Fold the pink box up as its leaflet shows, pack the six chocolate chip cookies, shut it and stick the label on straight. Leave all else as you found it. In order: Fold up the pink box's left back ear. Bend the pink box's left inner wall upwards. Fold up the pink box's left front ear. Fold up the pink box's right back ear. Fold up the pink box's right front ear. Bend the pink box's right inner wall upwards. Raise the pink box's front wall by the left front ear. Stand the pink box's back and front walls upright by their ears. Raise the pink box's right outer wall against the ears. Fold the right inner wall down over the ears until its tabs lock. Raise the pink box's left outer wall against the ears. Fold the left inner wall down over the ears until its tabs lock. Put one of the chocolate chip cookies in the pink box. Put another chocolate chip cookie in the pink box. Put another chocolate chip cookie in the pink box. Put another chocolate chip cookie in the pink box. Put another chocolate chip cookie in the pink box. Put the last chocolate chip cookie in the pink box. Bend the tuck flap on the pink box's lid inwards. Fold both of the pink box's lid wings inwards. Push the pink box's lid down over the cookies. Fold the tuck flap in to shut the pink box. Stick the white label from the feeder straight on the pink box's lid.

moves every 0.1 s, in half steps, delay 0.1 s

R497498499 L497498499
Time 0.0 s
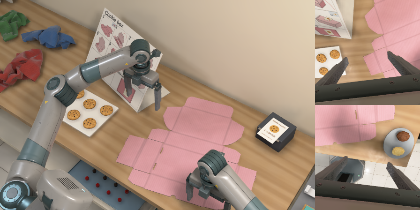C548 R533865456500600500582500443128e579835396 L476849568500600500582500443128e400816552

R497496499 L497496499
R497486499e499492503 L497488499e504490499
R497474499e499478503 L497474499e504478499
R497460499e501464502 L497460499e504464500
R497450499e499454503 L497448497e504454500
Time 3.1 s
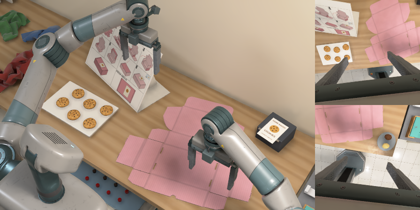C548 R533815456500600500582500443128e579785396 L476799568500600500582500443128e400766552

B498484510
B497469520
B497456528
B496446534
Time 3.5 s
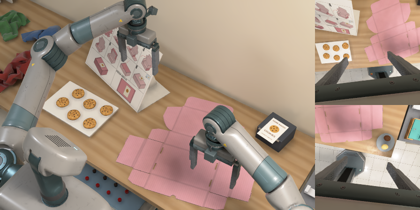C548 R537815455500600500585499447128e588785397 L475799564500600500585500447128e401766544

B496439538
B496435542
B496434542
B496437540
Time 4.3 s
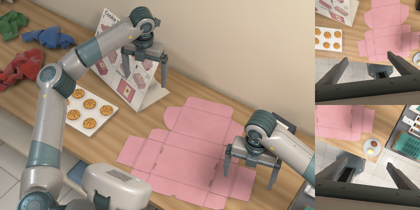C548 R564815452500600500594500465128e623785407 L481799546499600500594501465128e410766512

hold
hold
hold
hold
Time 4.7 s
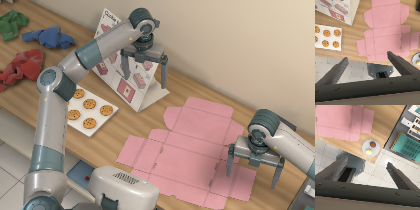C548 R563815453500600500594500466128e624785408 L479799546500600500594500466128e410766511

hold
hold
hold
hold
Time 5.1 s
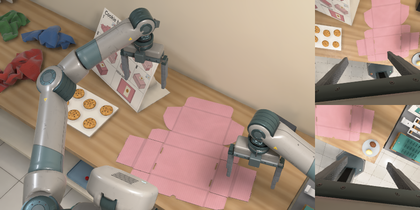C548 R564815452500600500594500466128e624785407 L481799546500600500594500466128e411766511

hold
hold
L499500496
L502500495499498498500
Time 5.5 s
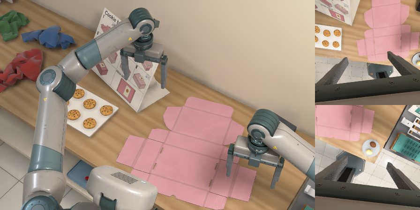C548 R564815453500600500594500466128e624785407 L480799546500600500594500466128e411766511

L508504493499496496500
L511506489495492493500
L515510488495490491500e501508502
L520512484492488490500e498510501
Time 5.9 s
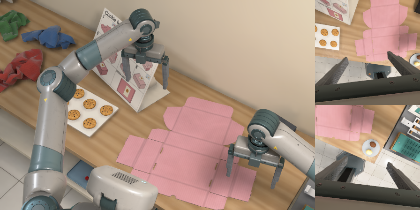C548 R564815452500600500594500466128e624785407 L482800545503600498595497470128e410767511

L525514480491484486500e499508503
L530516476488482485500e499512503
L533516475485478484500e494518502
L538516471483476483500e494518502
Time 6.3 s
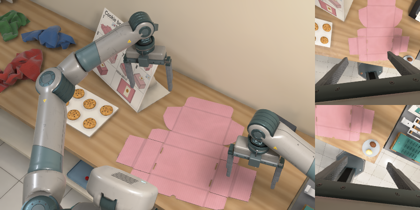C548 R564815452500600500594500466128e624785407 L488803541511599492597488480128e409768512

L541516466480474480500e498520505
L545516460477470479500e493522505
L546514457473466480500e491526504
L549510454469464480500e491526504
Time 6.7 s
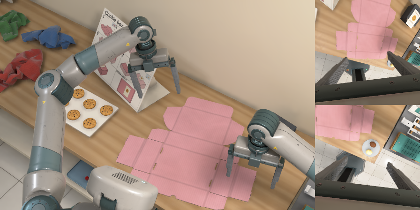C548 R564815452500600500594500466128e624785407 L495806535525595483597475500128e407772512

L552506451463462480500e488528502
L553502448458458479500e489530504
L555498447452456481500e488530502
L554492445449454483500e491532504
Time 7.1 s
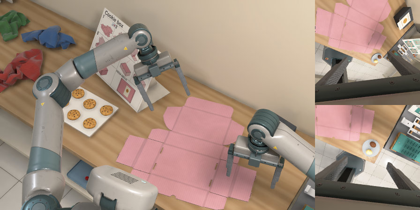C548 R564815452500600500594500466128e624785407 L505807527541586470590468530128e404776513

L554486445443452485500e488534502
L553478448438450487500e488536502
L552470451430448490500e485536501
L550466456424448492500e485538501
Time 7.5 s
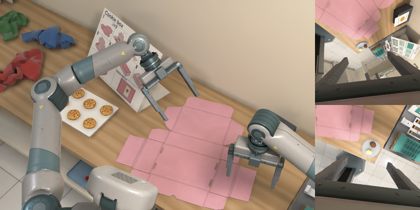C548 R564815452500600500594500466128e624786407 L515804518558569456573480565128e401781513

L547458461419448494500e483538500
L544456469413448496500e478542500
L540452476406450501500e478540498
L536448487401452503500e480542497
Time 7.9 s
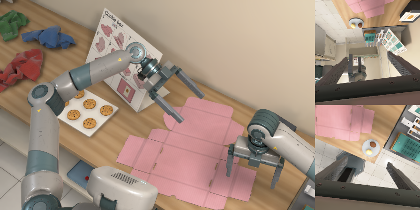C548 R564815453500600500594500466128e624785407 L523797513574543449549518585128e397787512

L532450499397454504500e477540496
L528450511391456507500e479544495
L522450524386458509500
L520438537381458506500
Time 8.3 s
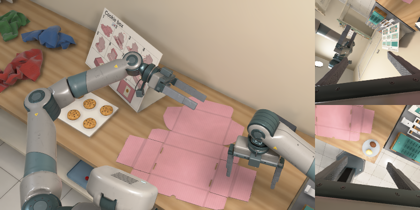C548 R564815453500600500594500466128e624785407 L529789514587514452525571566128e393793512

L520420552382458499500
L514400567390458490500e483522496
L508396578396460485500e483514496
L500408585401462486500
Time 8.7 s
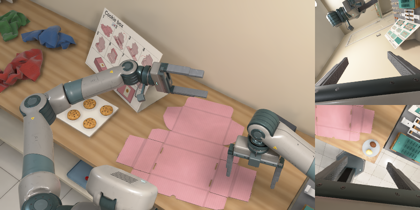C548 R564815452500600500594500466128e624785407 L532774525596486475517598511128e389797510

L492428588401464488500
L485452591400466490500
L480476589401468492500
L478502583402470496500
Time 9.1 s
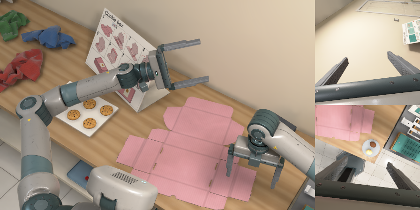C548 R564815452500600500594500466128e624785407 L531764539597475504525590464128e386798510

L478524572404470500500e495508498
L478548560405472503500e495508498
L476568545407474507500e495510498
L473584531411476512500e497504499
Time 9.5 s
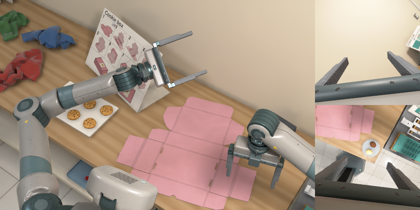C548 R564815452500600500594500466128e624785407 L527771552593489535536551422128e384800509

L475598520412476516500e503496501
L478610508416476521500e508486504
L481622501418474526500e515472507
L477626489422474531500e518464508
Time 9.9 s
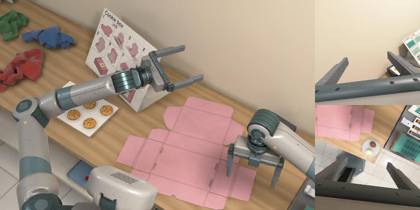C548 R564815452500600500594500466128e624785407 L523790555586520546545511411128e384799509

L471624479425474534500e522462509
L460618468429474537500e527460509
L452610458433474538500e524460508
L444600448440472540500e522464507
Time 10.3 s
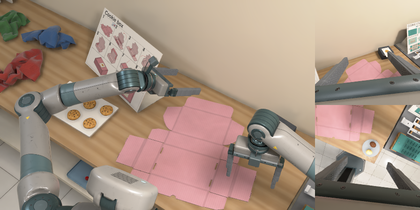C548 R564815452500600500594500466128e624786407 L517811551571556542559484421128e387793510

L438588444445474540500e522466507
Re500500500 L433576440451474540500e524468506
L430566439455476538500e523468504
L427554437459478539500
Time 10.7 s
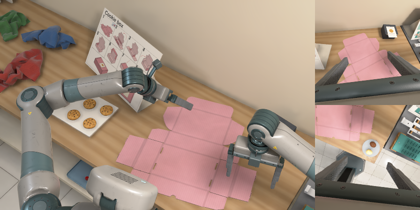C548 R564815452500600500594500466128e624785407 L508824543552579532573477436128e389788511

L427542437463480537500
L429532441467480536500
L434524444470482535500
L438516448474484533500
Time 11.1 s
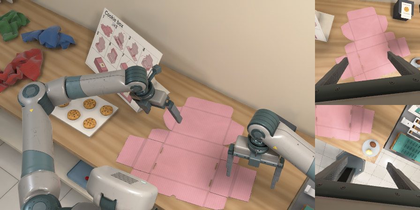C548 R564815452500600500594500466128e624785407 L494832531528595517586483452128e392783511

L441510452477486530500
L446504458480488527500e515476501
L452502463483490523500e511480500
L458498469486492520500
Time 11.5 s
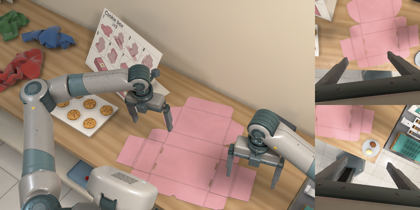C548 R564815452500600500594500466128e624785407 L485834524511599506592492461128e393779511

L464498473490494519500
L471496479492494514500
L478496482495496510500
L485496489496498506500
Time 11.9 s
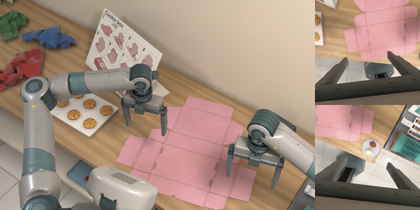C548 R564815452500600500594500466128e624785407 L480834520502600501594499465128e394777511

hold
hold
hold
hold
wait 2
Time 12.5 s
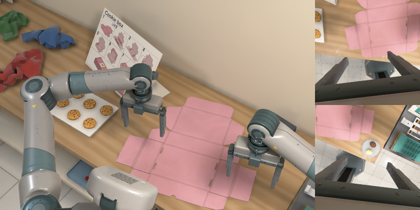C548 R564815452500600500594500466128e624785407 L479833519500600500594500465128e394777511

L497498497
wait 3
R478516538500500500468e487488528 L499498496500498500468
R459534579500500500460e475470552 L499498496500498500460
R444548613500500500460e463454572 L499498498501500502460
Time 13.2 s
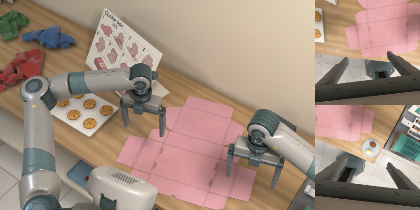C548 R563816455500600500594500466107e623783411 L479833519500600500594500465098e394777511

R439552623502502499460e453450580 L496500501500500500460
R439550623502502499460e449472585 L498498501502500499460
R440550621504502499460e438496596 L497496497502500499460
R440550619504500500460 L499498496502500499467
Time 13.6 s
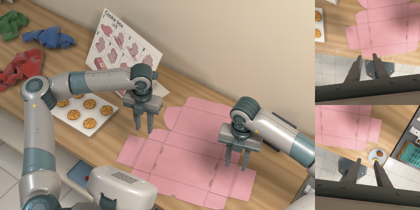C548 R553826476500600499594499465027e614777425 L479833519500600500594500465018e395777511

R444548613504500500487
R460534581 L499498498
hold
hold
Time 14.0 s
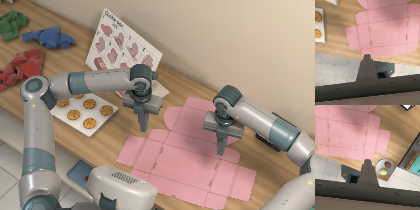C548 R544833494500600499594500465000e605780437 L478833519500600500594500465000e394777511

hold
hold
R499498498500500500500
R498500501
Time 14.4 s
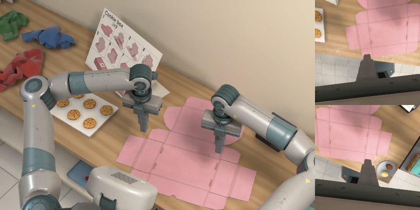C548 R544833494500600500594500465000e605780437 L478833519500600501594500465000e394777511

hold
L499500498
hold
hold
R490538512503500507500 L499536532
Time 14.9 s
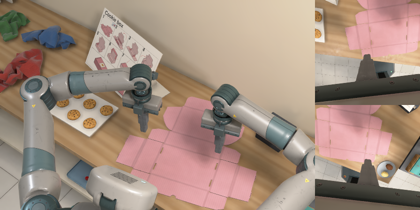C548 R544833495500600500594500465000e605781437 L478833519500600501594500465000e394777511

R478578527506500517500 L497576567
R472614538508500522500 L496610593
R469620544509500524500 L497616601
R470620539511500524500 L497614599
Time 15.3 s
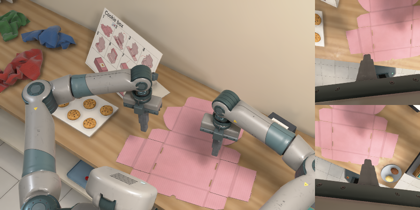C548 R541847499491600503593509465000e606793437 L478846530500600500594500465000e396786512

R467618538512500526500 L494614598e529556504
R469618537512502526500 L494614598
R470618539511502524500 L495614600
R470616535510500520500 L496614602
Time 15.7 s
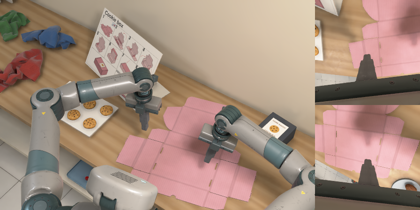C548 R535868506476597508591525466000e605808435 L478866548500600499594500465000e401796513

R472612528508500516500e480574497 L497610595
R477602517e478562500 L496580570
R482590509e479550501 L498544539
R488572502 L499512513
